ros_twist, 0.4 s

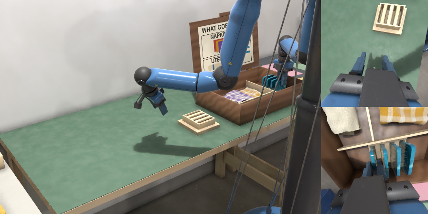R 376 -433 888, -1 0 -100, 100 1 -1, 17. L 401 365 945, 20 -50 -84, -98 -5 -20, 50. Base. Camera -872 1269 1678, 74 -53 -42, -58 -81 -1

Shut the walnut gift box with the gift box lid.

right_twist: {linear: {x: 0.000, y: 0.000, z: 0.050}, angular: {x: 0.00, y: 0.00, z: 0.00}}
right_gripper: {position: 0.017}
left_twist: {linear: {x: 0.000, y: 0.000, z: 0.000}, angular: {x: 0.00, y: 0.00, z: 0.00}}
left_gripper: {position: 0.050}
cmd_vel: {linear: {x: 0.000, y: 0.000}, angular: {z: 0.000}}
